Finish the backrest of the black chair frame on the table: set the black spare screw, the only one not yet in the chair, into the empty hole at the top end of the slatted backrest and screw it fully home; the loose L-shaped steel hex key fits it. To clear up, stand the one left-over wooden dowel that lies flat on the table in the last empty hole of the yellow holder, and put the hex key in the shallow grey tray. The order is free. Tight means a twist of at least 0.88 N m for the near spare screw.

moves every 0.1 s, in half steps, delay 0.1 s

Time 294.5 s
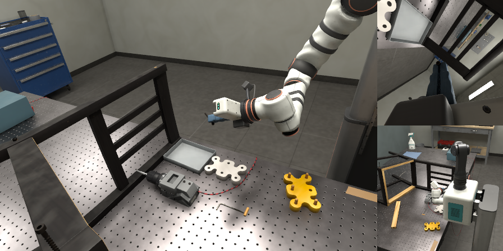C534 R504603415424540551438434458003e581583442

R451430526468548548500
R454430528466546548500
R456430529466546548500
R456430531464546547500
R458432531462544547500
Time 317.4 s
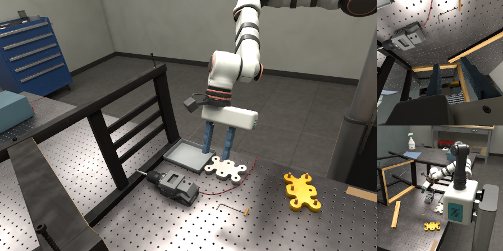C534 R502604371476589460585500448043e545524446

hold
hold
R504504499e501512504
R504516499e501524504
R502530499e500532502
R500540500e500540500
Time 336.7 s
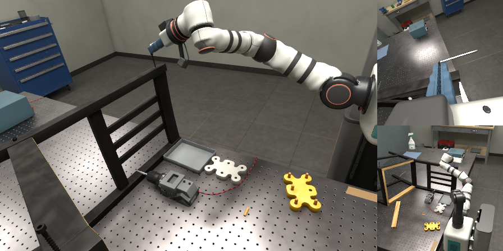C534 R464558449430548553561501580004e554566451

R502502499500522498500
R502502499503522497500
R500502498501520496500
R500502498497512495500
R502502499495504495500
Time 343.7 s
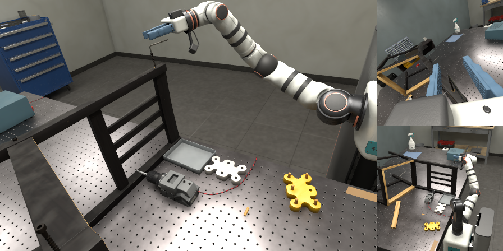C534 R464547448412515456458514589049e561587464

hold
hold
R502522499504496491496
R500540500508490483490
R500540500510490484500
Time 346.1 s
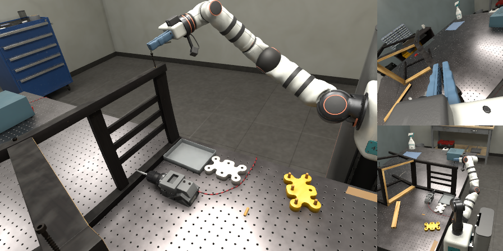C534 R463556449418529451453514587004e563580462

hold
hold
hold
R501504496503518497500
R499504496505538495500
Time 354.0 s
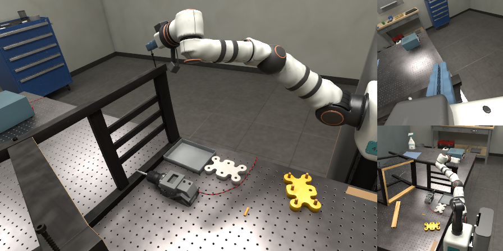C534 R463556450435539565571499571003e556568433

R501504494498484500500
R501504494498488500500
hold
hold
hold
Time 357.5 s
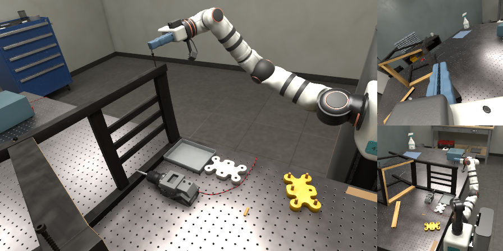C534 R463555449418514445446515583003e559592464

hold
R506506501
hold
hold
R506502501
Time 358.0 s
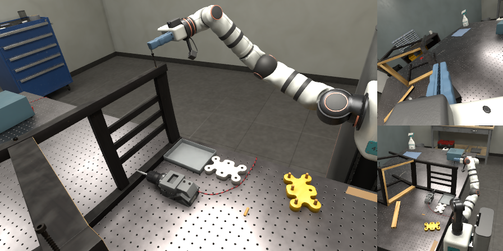C534 R463555449418517445447514583003e561588464

R504500501500500498500
R505500503497498503500
R505500503494496509500
R504500501
hold
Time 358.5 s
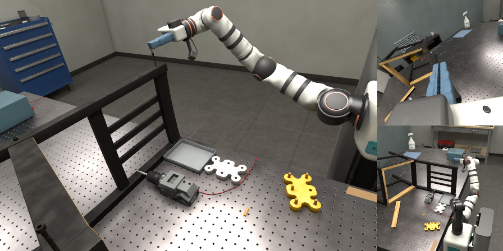C534 R463555449419514443445515582003e560589464

R502500500497498503500
hold
hold
R502502500
hold
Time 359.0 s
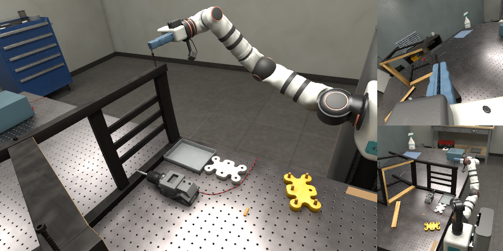C534 R463555449419514443445515582003e560590464

R503504503500500502500
R505504503500502500500
R503508505503502495500
R501506502505502489500
hold
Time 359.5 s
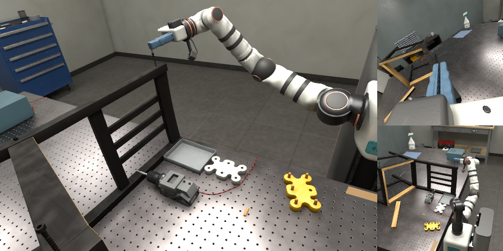C534 R463555449419516444446515583003e560588464

R503504503505502495500
hold
R505504503503502497500
hold
hold
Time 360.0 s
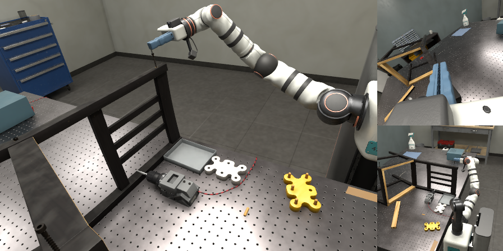C534 R463555449419518445446515583003e561587464

R503500503
R503498505500500500500
R503500505497498505500
R503500505494496509500
hold
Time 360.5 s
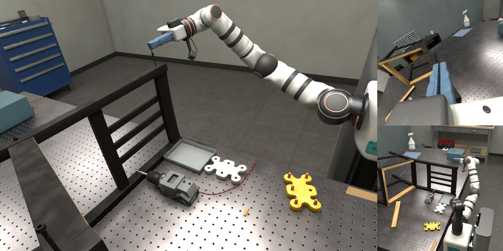C534 R463555450419515443445515582003e561588464

R501498502
hold
hold
R501500502
R501502504
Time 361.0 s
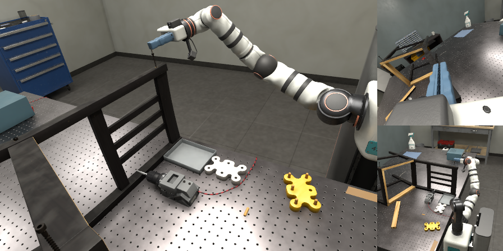C534 R463555449420515442444515582003e561588464

R503504505497502503500
R505504505500504502500
R503508507503504495500
R501506504507504489500
R501504504
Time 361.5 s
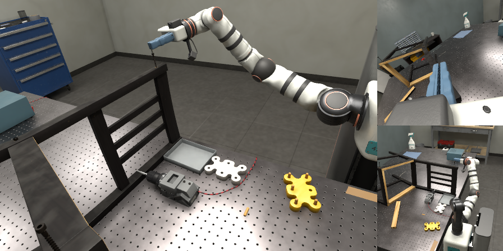C534 R463555449419515444445515582003e559590464

R503504505
hold
hold
R505500505
R503498503
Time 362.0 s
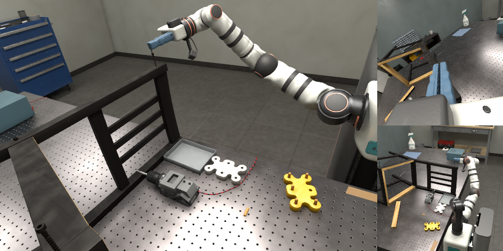C534 R463555449419517444446515583003e561586464

R505498503499498504500
R505498503494496509500
R503498503494498507500
hold
hold
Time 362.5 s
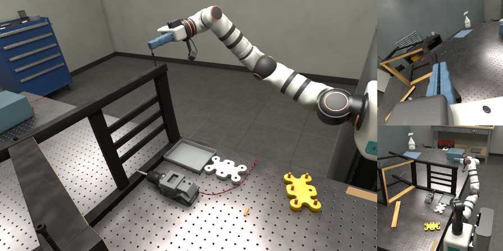C534 R463555449419514443445515582003e560589464

R503500503
hold
R505502503
R505502505500502500500
R503506505503504495500
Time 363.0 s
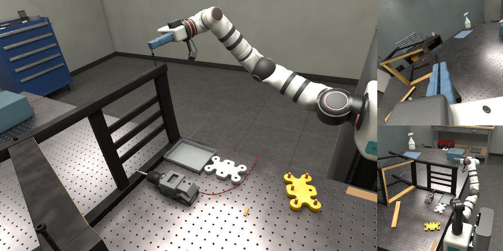C534 R463555450419514443445515582003e560590464

R503504503506504491500
R503502503506502491500
hold
hold
hold
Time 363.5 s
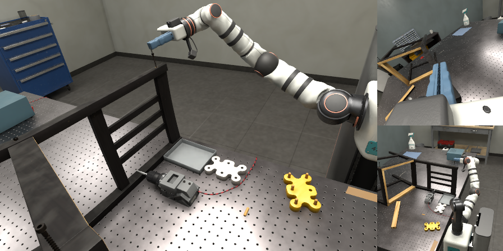C534 R463555449419518444446515583003e561585464

R505500505502502499500
R503498505502506499500
R501500504505518495500
R499500504506534493500
R501498502506536493500
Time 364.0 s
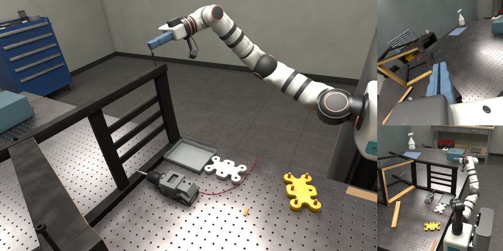C534 R463555449415521452454514588003e561588464

R501496502
hold
R503500503500502500500
hold
hold
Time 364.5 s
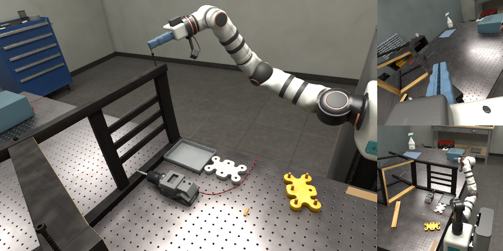C534 R463555449410523463465514593003e557593462

hold
R503502503
R504504501
R506504501
R507504504502504499500
R505506503504506493500
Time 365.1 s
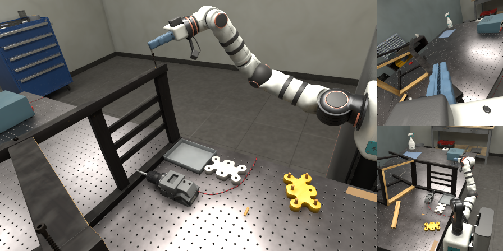C534 R463555449410523463465514593003e555596461

R503504503505504487500
R504502501505502489500
hold
hold
R507506504500502502500
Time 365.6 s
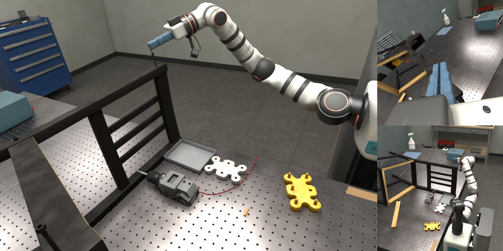C534 R463555449411529466468513594003e559590463

R507504504498502508500
R506502501
hold
hold
R503504505502500492500
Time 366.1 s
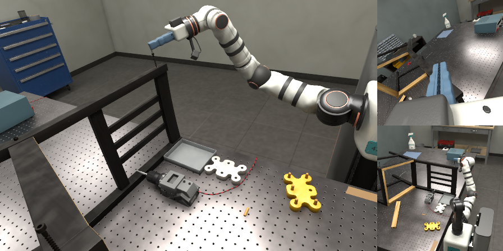C534 R463555449409524466468513594003e555596461

R501498504502496492500
R503498505497478505500
R505500505487456522500
R504498507487462522500
R503498507493486511500
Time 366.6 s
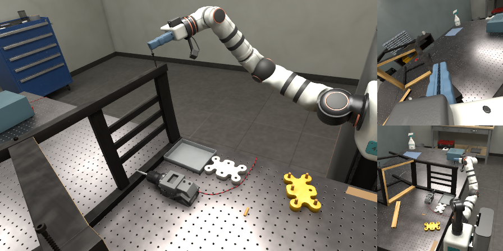C534 R463555450418516445447515584003e560589464

hold
hold
hold
R503500503
R503502503
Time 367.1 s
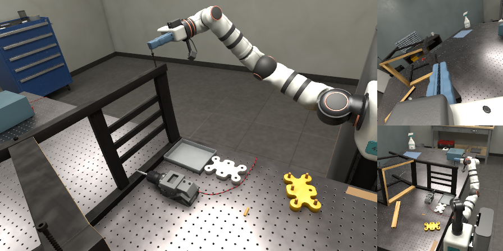C534 R463555450419514443445515582003e560589464

R505502505
R505504505500502500500
R505506505503502495500
R503504505506502491500
R505504505506502491500
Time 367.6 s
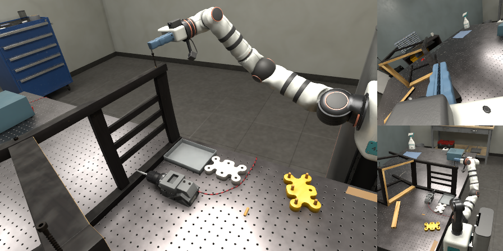C534 R463555450419515444446515583003e561588464

R505504505
hold
hold
R507500504
R508496502500500500500
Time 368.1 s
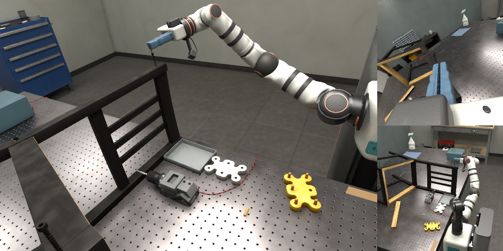C534 R463555450419518445447515583003e561585464

R508496502497498505500
R508496502494496509500
R506496501496496509500
hold
R506496501497498503500
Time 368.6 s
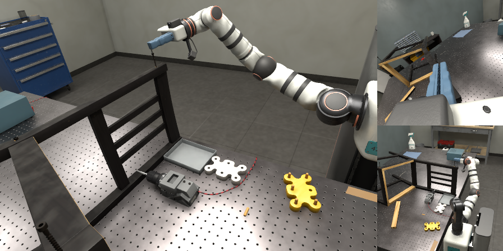C534 R463555450419514443445515582003e560589464

hold
hold
R506498499
R508500500
R508500500500500502500
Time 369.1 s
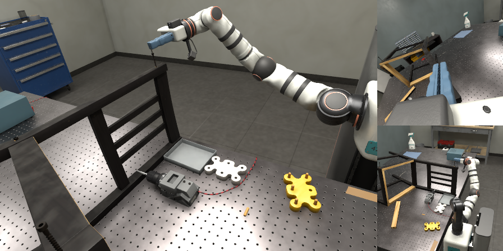C534 R463555450419514443445515582003e559591464

R510502500500502500500
R508504502503502495500
R504502499507502489500
hold
hold
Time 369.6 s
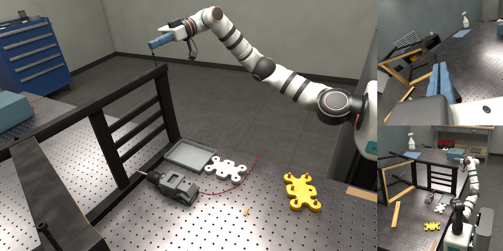C534 R463555450418516445446515583003e560589464

hold
R505498503
R505496505500500500500
R507496506497498505500
R507496504494496509500
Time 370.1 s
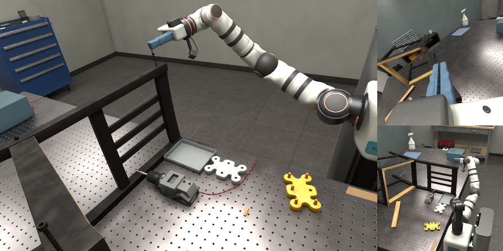C534 R463555450419518445447515583003e561587464

R506496501496496507500
hold
hold
R505498503497498503500
R507498504
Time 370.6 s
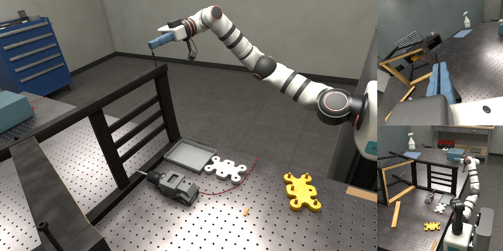C534 R463555450419514443445515582003e560589464

R507500504500502502500
R509500504
R507504506503502495500
R505502503507502489500
hold
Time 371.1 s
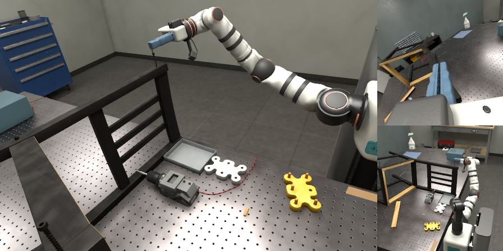C534 R463555450419515444446515583003e561588464

R507500504
hold
hold
R507498504502502499500
R507494504500502500500
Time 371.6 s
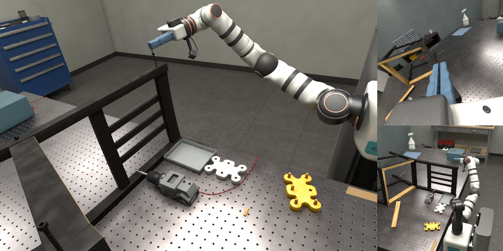C534 R463555450419518444446515583003e561586464

R507494504497498505500
R507494504493496511500
R508494502
R506494501497498505500
hold
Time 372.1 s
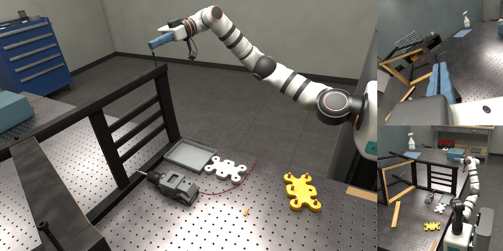C534 R463555450419515443445515582003e560589464

hold
R508496502
R508498500
R510498500
R510500502500502500500
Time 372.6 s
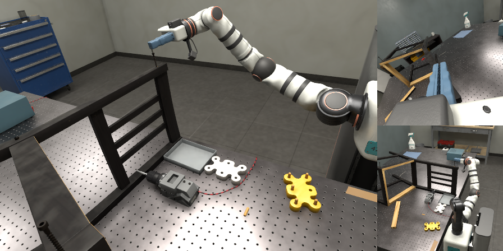C534 R464555450419514443445515582003e559591464

R508502502503502495500
R506500501506502491500
hold
hold
R510500502503502497500
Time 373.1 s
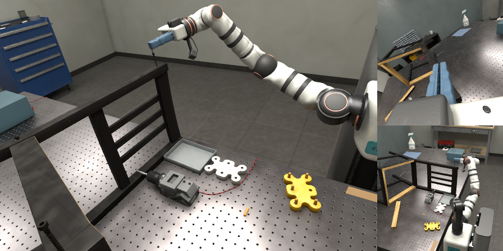C534 R464555450419517444446515583003e561587464

hold
hold
R504496501
R502494500500500500500
R502494500497498505500
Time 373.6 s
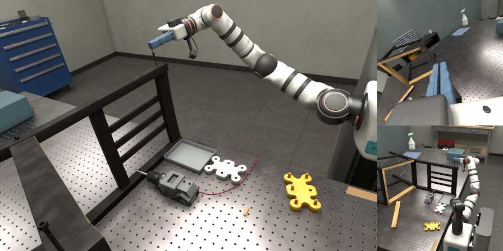C534 R463555450419519445447515583003e561586464

R504494499493496511500
R505494497494496509500
R505494497
R505494497497498505500
hold
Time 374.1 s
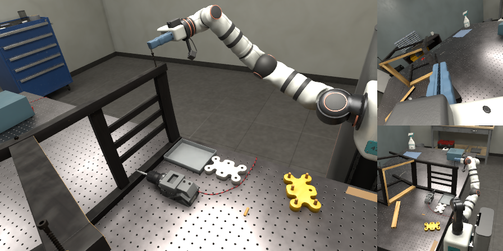C534 R463555450419515443445515582003e561588464

hold
R508496494
R508498494
R508500494
R510500494500502500500
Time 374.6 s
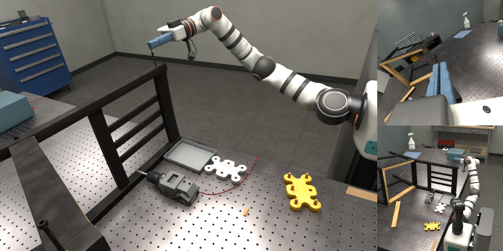C534 R463555450419514443445515582003e560590464

R507502496503502495500
R503500495506500491500
hold
R505500495
hold
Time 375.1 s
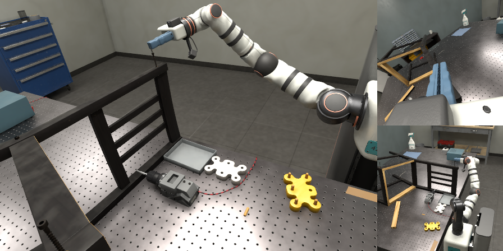C534 R463555450419518445447515583003e561585464

hold
R506496493500500500500
R506494493500500502500
R505494495494498507500
R506494493493494511500
